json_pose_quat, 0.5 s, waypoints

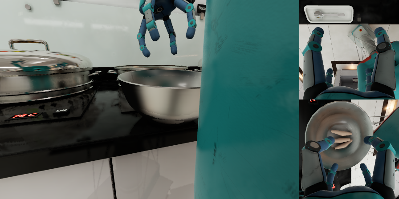R 233 -342 1029, -32 20 -93, 4 98 19, 84, tips 0 -49 123, 49 0 123, 0 49 123, -49 0 123. L 419 -2 1173, 0 0 -100, 0 -100 0, 126, tips 0 73 123, 73 0 123, 0 -73 123, -73 0 123. Camera 124 -81 993, 47 -82 -31, -87 -50 0
{"right": {"position": [0.233, -0.342, 1.029], "rotation": [0.164, -0.001, -0.981, -0.099], "gripper": 0.084, "thumb": [0.000, -0.049, 0.123], "index": [0.049, 0.000, 0.123], "middle": [0.000, 0.049, 0.123], "ring": [-0.049, 0.000, 0.123]}, "left": {"position": [0.419, -0.002, 1.173], "rotation": [0.000, 1.000, 0.000, -0.001], "gripper": 0.126, "thumb": [0.000, 0.073, 0.123], "index": [0.073, 0.000, 0.123], "middle": [0.000, -0.073, 0.123], "ring": [-0.073, 0.000, 0.123]}}

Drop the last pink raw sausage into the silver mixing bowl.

{"right": {"position": [0.241, -0.347, 1.077], "rotation": [0.166, -0.001, -0.981, -0.099]}, "left": {"position": [0.419, -0.001, 1.173]}}
